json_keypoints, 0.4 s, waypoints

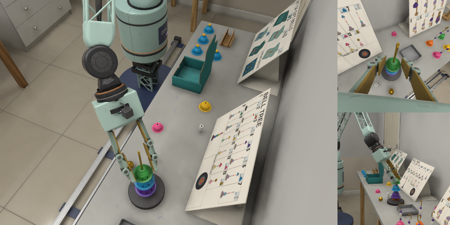R 464 -903 194, 47 -37 -80, -62 -78 0, 60. Base. Camera 679 -1186 935, -24 55 -80, 92 39 -1
{"arm": {"points": [406.9, -858.8, 289.4, 488.7, -871.7, 193.7, 438.9, -934.7, 193.4]}, "base": [0.0, 0.0, 0.000]}

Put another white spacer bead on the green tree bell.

{"arm": {"points": [402.6, -854.3, 291.4, 486.7, -864.5, 195.7, 432.6, -933.0, 195.4]}}
